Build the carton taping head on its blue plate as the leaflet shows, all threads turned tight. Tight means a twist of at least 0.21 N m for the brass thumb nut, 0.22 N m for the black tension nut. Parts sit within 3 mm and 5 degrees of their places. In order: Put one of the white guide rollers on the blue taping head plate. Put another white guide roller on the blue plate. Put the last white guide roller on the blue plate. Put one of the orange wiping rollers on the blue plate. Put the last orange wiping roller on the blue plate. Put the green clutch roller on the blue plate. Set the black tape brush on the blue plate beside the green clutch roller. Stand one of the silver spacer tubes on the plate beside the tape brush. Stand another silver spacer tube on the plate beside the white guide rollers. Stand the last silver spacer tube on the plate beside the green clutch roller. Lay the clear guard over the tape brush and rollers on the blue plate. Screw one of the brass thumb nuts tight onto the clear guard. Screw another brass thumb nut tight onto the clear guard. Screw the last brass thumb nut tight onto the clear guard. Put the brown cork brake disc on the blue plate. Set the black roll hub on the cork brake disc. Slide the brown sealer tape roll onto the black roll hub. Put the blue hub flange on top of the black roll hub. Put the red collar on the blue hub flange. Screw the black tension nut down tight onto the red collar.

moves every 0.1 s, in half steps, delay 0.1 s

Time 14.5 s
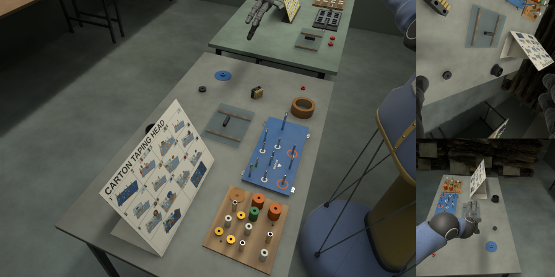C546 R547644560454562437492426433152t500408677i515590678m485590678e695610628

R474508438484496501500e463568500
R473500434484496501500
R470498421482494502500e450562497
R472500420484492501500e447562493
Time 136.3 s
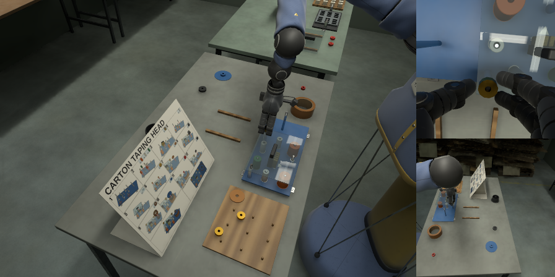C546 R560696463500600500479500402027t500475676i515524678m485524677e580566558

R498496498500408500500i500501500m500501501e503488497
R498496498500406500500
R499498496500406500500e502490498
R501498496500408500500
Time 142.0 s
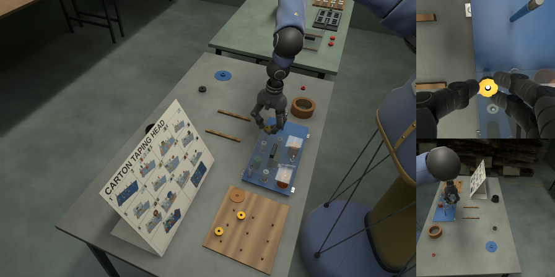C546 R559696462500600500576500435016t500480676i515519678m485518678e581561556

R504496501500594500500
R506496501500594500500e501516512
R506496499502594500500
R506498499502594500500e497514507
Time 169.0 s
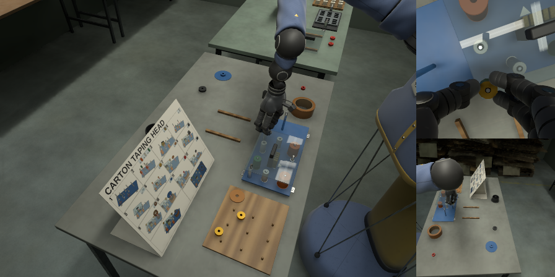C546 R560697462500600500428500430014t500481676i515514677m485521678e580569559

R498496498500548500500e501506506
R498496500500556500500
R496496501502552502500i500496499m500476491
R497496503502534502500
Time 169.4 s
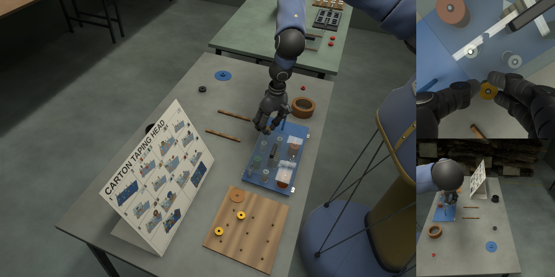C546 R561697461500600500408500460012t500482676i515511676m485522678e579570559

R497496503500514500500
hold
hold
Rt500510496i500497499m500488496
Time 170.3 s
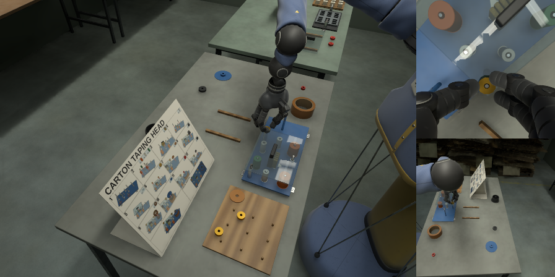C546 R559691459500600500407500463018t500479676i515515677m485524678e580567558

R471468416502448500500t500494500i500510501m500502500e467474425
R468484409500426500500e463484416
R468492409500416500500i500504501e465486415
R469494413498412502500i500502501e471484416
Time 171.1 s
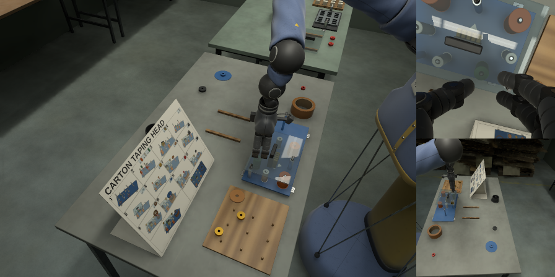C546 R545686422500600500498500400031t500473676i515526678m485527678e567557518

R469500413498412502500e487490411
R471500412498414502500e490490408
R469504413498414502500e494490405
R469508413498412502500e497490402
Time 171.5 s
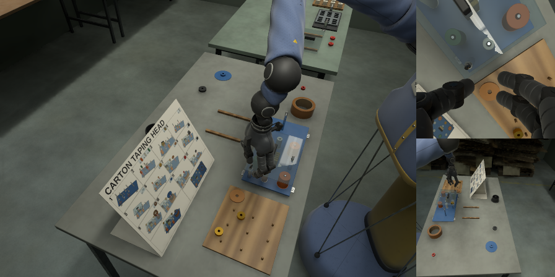C546 R538687402500600500560500420031t500473676i515526678m485527678e565554497

R469514413498412502500e499496400
R471520416498414500500e501502402
R472532420498420500500
R474542426498430502500
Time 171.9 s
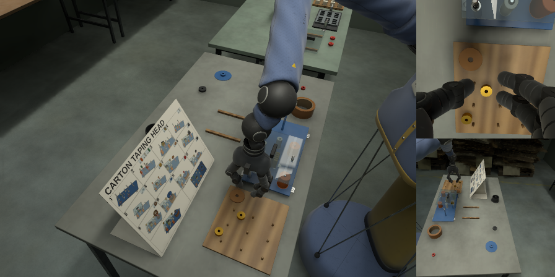C546 R531692384501600500596499472031t500473676i515526678m485527678e566554475

R482546445498452502500
R491544469498478502500
R497532488498492502500
R500518498
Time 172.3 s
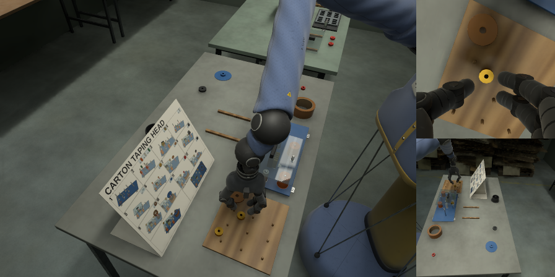C546 R527702376501600500600499496031t500473676i515526678m485527678e565560464

R502506500
hold
R504498499
hold
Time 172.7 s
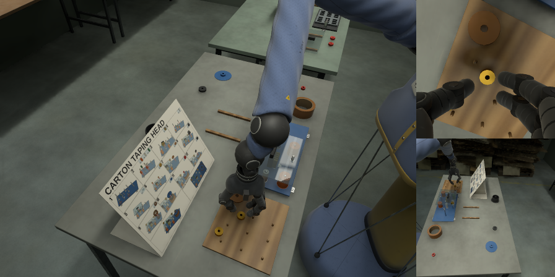C546 R528703376500600500600500496031t500473676i515526678m485527678e564560464

hold
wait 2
R502498502
hold
hold
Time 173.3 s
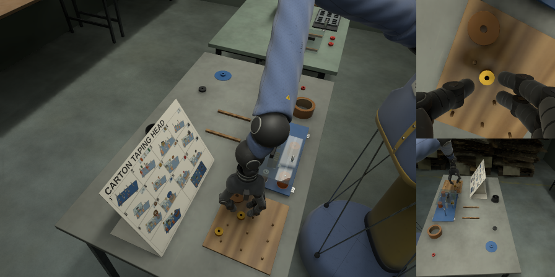C546 R528703376500600500600500496031t500473676i515526678m485527678e564560464

hold
R502510500
R500524500
R500536498e485540497
R500538498e479554505
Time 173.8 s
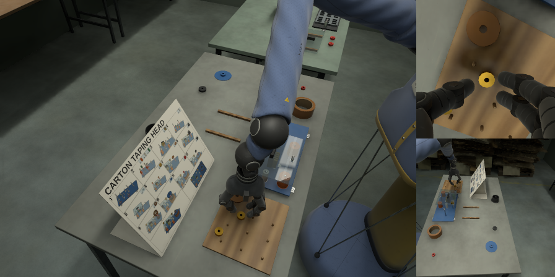C546 R527707376500600500600500496031t500473676i515526678m485527678e563565464

R502530498e483546506
R502518500
hold
hold
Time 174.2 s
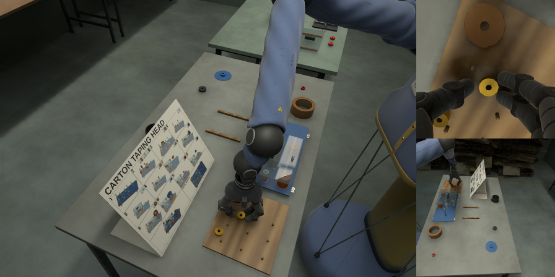C546 R527713376500600500600500496031t500473676i515526678m485527678e560570465

hold
hold
Rt500503500i500496500m500495500
Rt500504500i500495500
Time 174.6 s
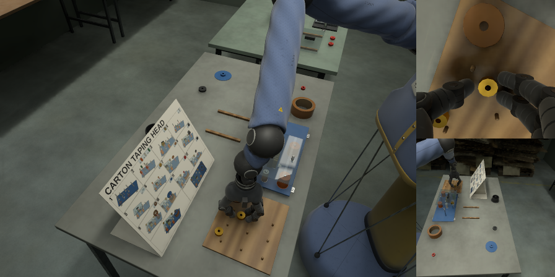C546 R527713376500600500600500496030t500473676i515525678m485526678e560570465

R502498500m500494499
Rt500504500i500495500m500494499
Rt500504500i500495500m500495500
Rt500504500i500495500m500496500
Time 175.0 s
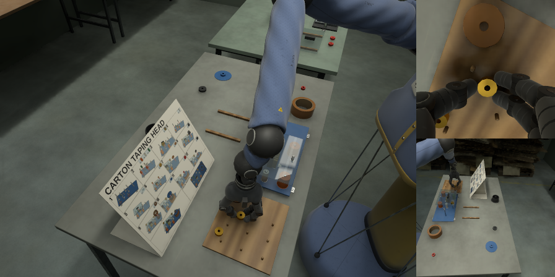C546 R527713376500600500600500496020t500478676i515520678m485520678e560570465

Rt500501500i500499500m500499500
Rt500506498i500496498m500495498
Rt500511495i500492496m500492496
Ri500492497m500492497
Rt500511496i500492498m500491497
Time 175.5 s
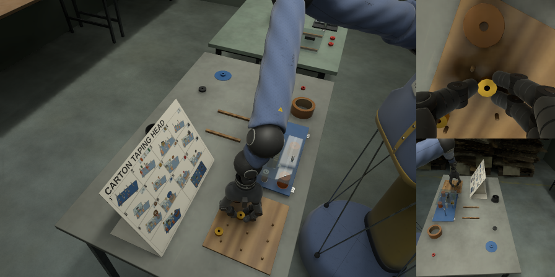C546 R527713376500600500600500496017t500479676i515518677m485519678e560570465

hold
hold
Ri500492497
hold
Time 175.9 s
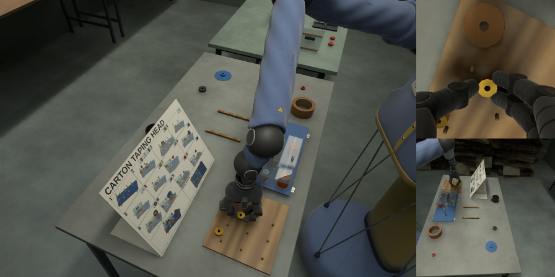C546 R527713376500600500600500496016t500479676i515518678m485519678e560570465

hold
R502496500
R502486500
R502472500500498500500
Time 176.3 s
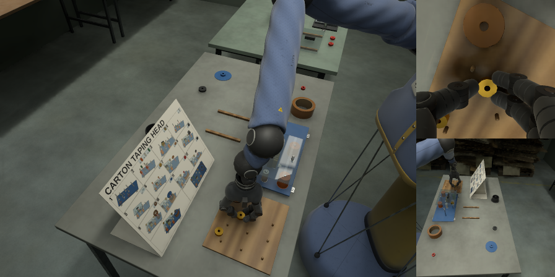C546 R527713376500600500600500496016t500479676i515518678m485519678e561570465

R502450502500484500500
R503434503500466500500
R503432505500444500500
R506442511500426500500t500512496i500491497m500490497e529434494
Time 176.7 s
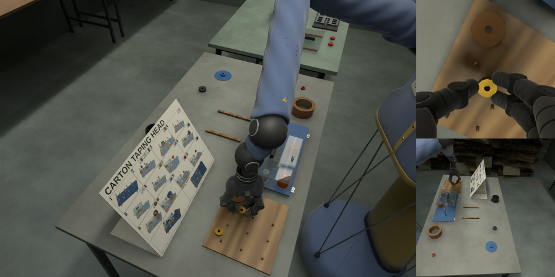C546 R528702377500600500599500514016t500479676i515518678m485519678e565559466

R508450517500420500500e533432493
R507454521500420500500
R510458526500418500500m500489496
R512464534500418500500
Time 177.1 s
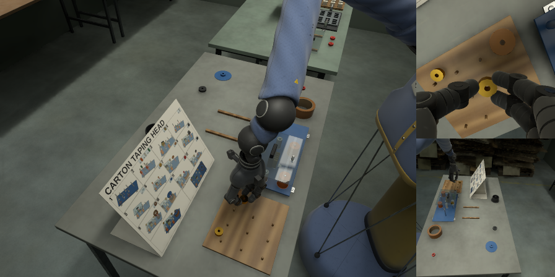C546 R529691381500600500573500568016t500480676i515518678m485518678e572544466

R515472540500418500500e530446508
R516476544500418500500e527454512
R516482546500418500500e511476532
R518490545500420498500e509482533
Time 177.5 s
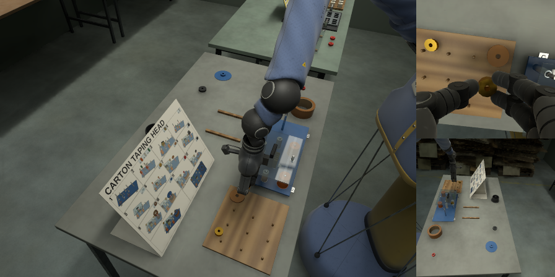C546 R532686390499600500519500598016t500479676i515518678m485518678e578533471

R517496548500420498500
R518498545500418500500
R518496545500418500500
R518498545500418500500
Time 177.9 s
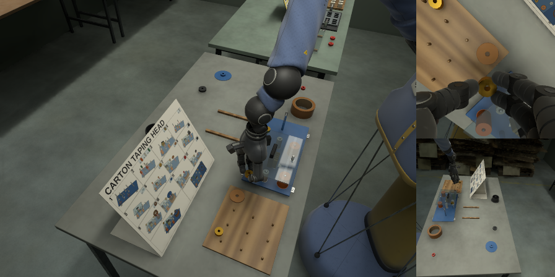C546 R535685400500600500458500591016t500479676i515518678m485518678e583526474

R517500550500418500500e499496541
R517502550500424500500e474524579
R517506548500444500500e472530580
R515508542500468500500e486518550
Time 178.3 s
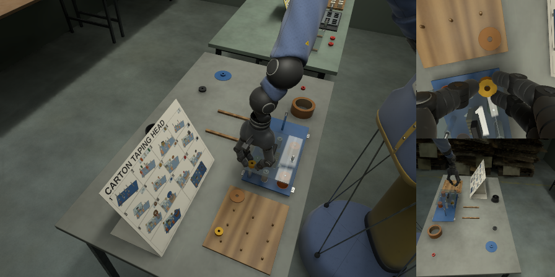C546 R539686411500600499415500553016t500479676i515518678m485518678e581527487

R511508524502486500500e490514529
R508506508e485518518
R504504501e488516511
hold
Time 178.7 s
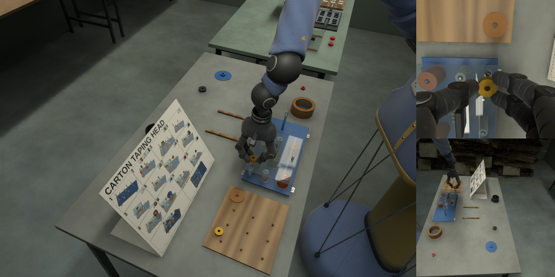C546 R540688416500600500410500544016t500479676i515518678m485518678e579530492

R502498498500500500500
hold
hold
hold
hold
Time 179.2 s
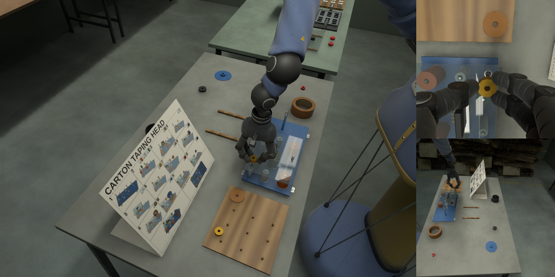C546 R540688416500600500410500544016t500479676i515518678m485518678e579530492

R501498496
hold
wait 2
R500504498
R500512498500500502500
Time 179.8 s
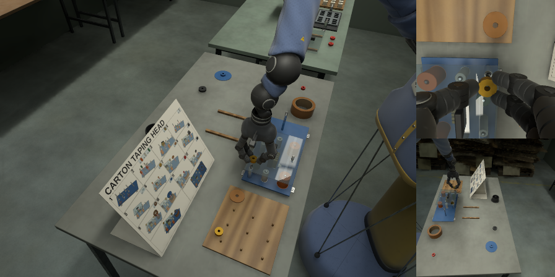C546 R540689416500600500410500544016t500479676i515518678m485518678e579530492

R500516498
R500518498
R502518498
R503516497
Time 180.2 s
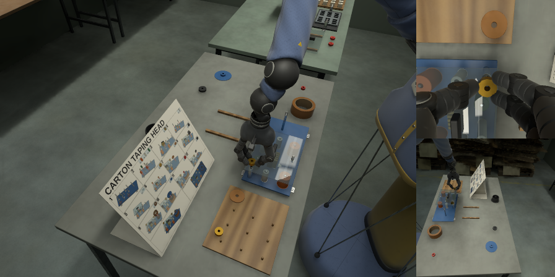C546 R540693416500600500410500544016t500479676i515518678m485518678e577533491

R503512497
R502508498500502502500
R502504498500514502500e485524514
R502500498500534500500e475542534
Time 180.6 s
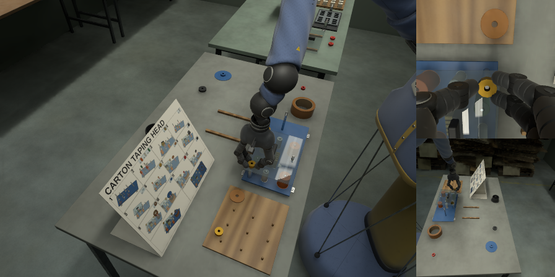C546 R540695416499600500412499548016t500479676i515517678m485518678e575536491

R499500496500564500500
R499500496500588500500
R499500496500600500500
R499500496500602500500
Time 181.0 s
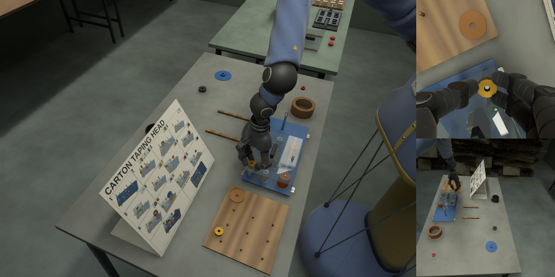C546 R539695416499600500454499589016t500479676i515517678m485518678e571544499

R499500496500602500500
R499500496500604500500e482538522
R497500497500602500500
R497500497500598500500
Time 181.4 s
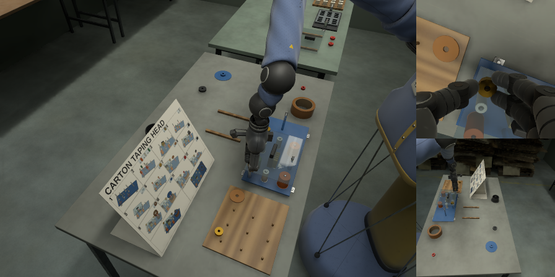C546 R539695416500600500529500596016t500480676i515517678m485519678e567552504

R497500497500598500500e486538519
R498500498500598500500
R498500498500598502500
R500500498500598502500e487536517
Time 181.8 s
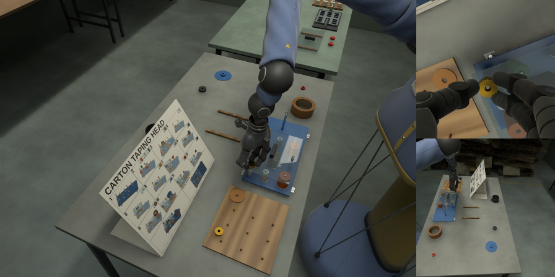C546 R539695416500600500586500551016t500480676i515518678m485519678e564560509

R500500498500598500500
R500500498500598500500
R500500500500598500500e493528514
R500500500500594502500e497510505
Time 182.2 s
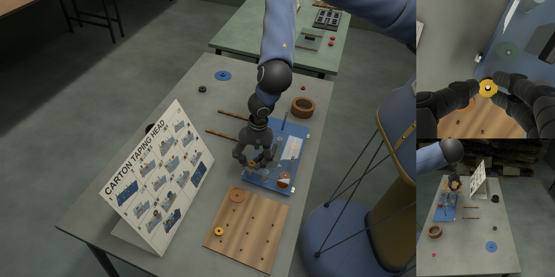C546 R539695417500600500598500481016t500480676i515518678m485519678e563566513

R500500498500590502500
R500500498500590500500e492526512
R500500498500592500500
R502500498500596502500
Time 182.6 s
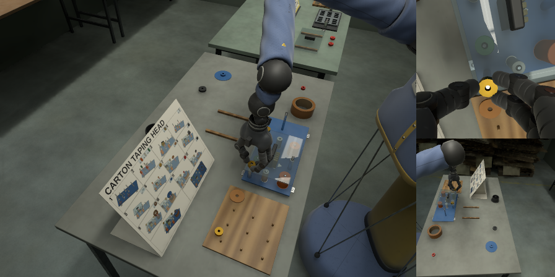C546 R539695417500600500564500423016t500480676i515518678m485519678e561570515

R502500498500598502500e493532514
R502500498500600500500
R502500498500598500500e494530510
R502500498500598500500
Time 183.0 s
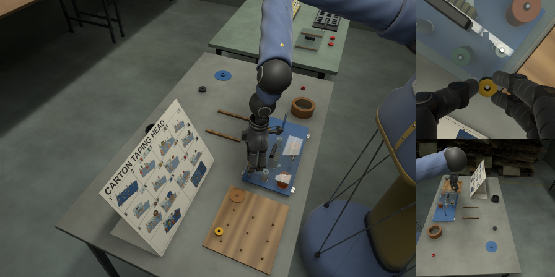C546 R539695417500600500496500400016t500480676i515518678m485518678e560576517

R502500498500598500500
R502500498500598500500e494530510
R502500498500598502500
R501500496500598502500e495526503
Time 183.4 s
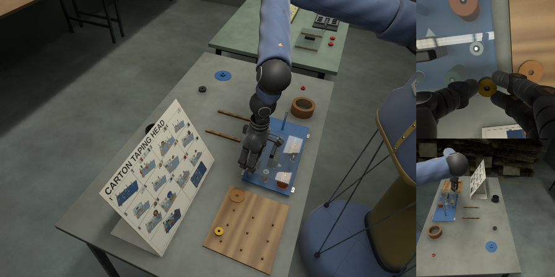C546 R540695417499600500430500429016t500479676i515517678m485518678e559582519

R501500496500580500500
R502500498500542500500
hold
hold
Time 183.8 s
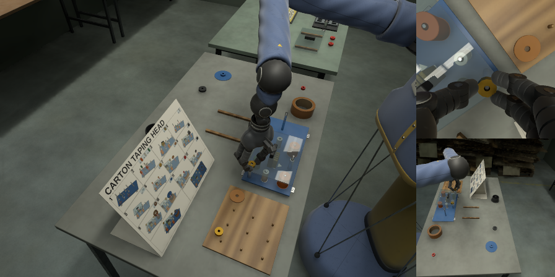C546 R540695417499600500409499459016t500479676i515517678m485518678e558585519

Rt500510496i500494498m500491497e502490498
R500500498500498500500t500504499i500498499m500497499e503482495
R500500500500490500500t500499500i500501500m500501500e503486495
R500500500500476500500t500498500i500502500m500502500
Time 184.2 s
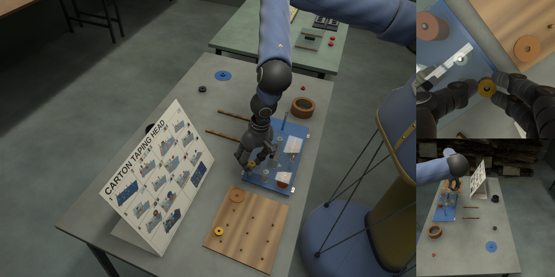C546 R540695417499600500410499456018t500478677i515518678m485519678e559581518

R500500500500448500500t500497500i500503500m500503500
R500500500500420500500t500497500i500504500m500504500e503484497
R500498500502408500500t500496500i500506500m500505500
R500496498502406500500t500498500i500505500e505474493
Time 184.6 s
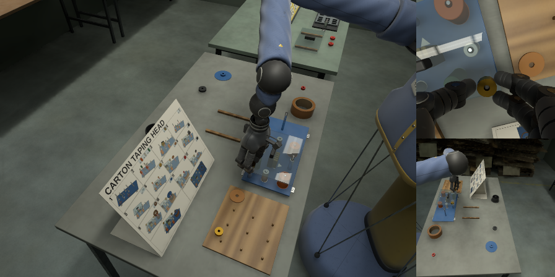C546 R539696417499600500445500416026t500474677i515522678m485523678e560577517

R500496500500404500500
R500496498500406500500e505478495
R500498498500406500500m500501500
R499498496500406500500e506474489
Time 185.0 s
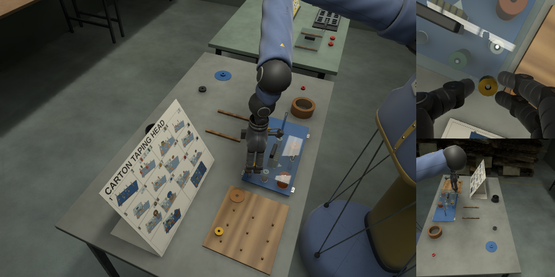C546 R539696417499600500514500401030t500473677i515526678m485525678e561572516

R500498498500406500500
R499496496500406500500e507472486
R500498498500404500500
R499496496500404500500e508470482
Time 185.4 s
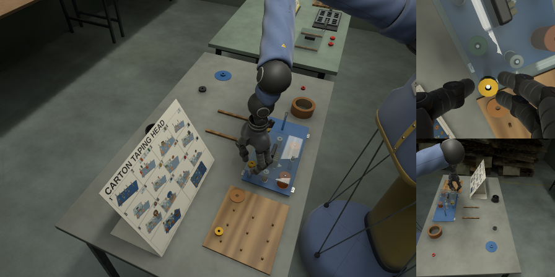C546 R538696417500600500576501435030t500473677i515526678m485525678e563565513

R501498496500402500500
R501498494500400502500
R503498495500402500500e508472482
R503498495500402500500
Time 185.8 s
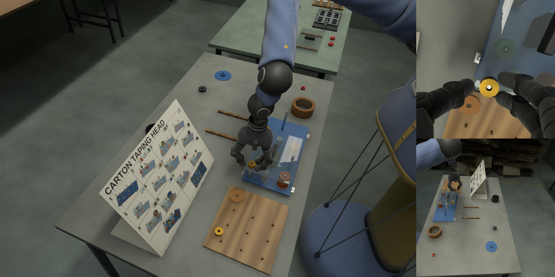C546 R538696416500600501600500504030t500473677i515526678m485525678e565558508

R503496495500402500500
R503498497500402500500e512470479
R503498497500400500500
R503498497500402500500
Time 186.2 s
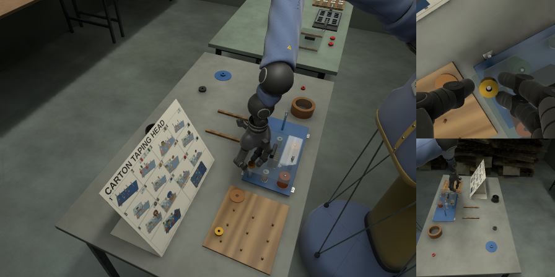C546 R538696416500600501570500571030t500473677i515526678m485525678e568551503

R503496495500402500500e513468475
R503498497500400500500
R504498499500400500500
R506498499500402500500e515472474
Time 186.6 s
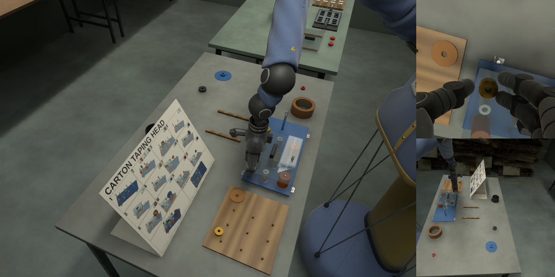C546 R539696416500600501502499600030t500473677i515526678m485525678e571544497

R504496499500402500500
R504496499500402500500
R504498499500402500500e516472470
R504498501500402500500
